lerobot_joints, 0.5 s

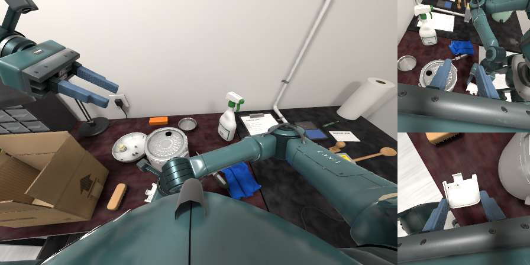R joints 65 8 -96 118 -132 74 37, 263 120 112, 11 40 -91, 97 -26 0, 59. L joints 77 73 -51 115 -44 76 -43, 371 183 425, 1 -81 -58, -100 0 -1, 46. Torso joints 401. Base. Head -2 47. Camera 109 -3 578, 68 -3 -74, -4 -100 0
{"right_j1.pos": 64.5, "right_j2.pos": 7.8, "right_j3.pos": -96.1, "right_j4.pos": 117.7, "right_j5.pos": -131.5, "right_j6.pos": 73.6, "right_j7.pos": 37.1, "right_grip.pos": 54, "left_j1.pos": 77.2, "left_j2.pos": 72.6, "left_j3.pos": -51.4, "left_j4.pos": 114.7, "left_j5.pos": -44.4, "left_j6.pos": 75.5, "left_j7.pos": -43.3, "left_grip.pos": 41, "t1.pos": 401.3, "forward.pos": 0.0, "left.pos": 0.0, "turn_left.pos": 0.0, "pan.pos": -2.5, "tilt.pos": 47.4}

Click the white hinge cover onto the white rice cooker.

{"right_j1.pos": 72.0, "right_j2.pos": 17.2, "right_j3.pos": -83.6, "right_j4.pos": 129.0, "right_j5.pos": -121.0, "right_j6.pos": 67.6, "right_j7.pos": 29.4, "right_grip.pos": 50, "left_j1.pos": 74.6, "left_j2.pos": 71.3, "left_j3.pos": -53.0, "left_j4.pos": 117.7, "left_j5.pos": -47.5, "left_j6.pos": 70.9, "left_j7.pos": -42.8, "left_grip.pos": 65, "t1.pos": 401.2, "forward.pos": -0.1, "left.pos": 0.0, "turn_left.pos": 0.0, "pan.pos": -2.5, "tilt.pos": 47.4}
